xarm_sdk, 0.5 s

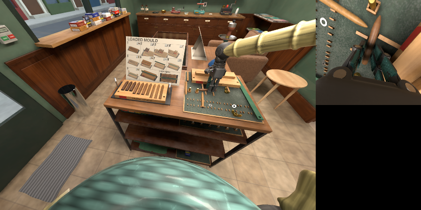R 741 -276 33, -17 -1 -99, 98 9 -17, 26. Camera 128 9 493, 66 9 -74, 13 -99 0
arm.set_servo_cartesian([741.1, -276.1, 32.6, -170.3, -0.1, 95.4])
arm.set_gripper_position(198)

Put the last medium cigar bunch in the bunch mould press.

arm.set_servo_cartesian([741.0, -274.7, 39.5, -170.3, -0.1, 95.6])
arm.set_gripper_position(103)
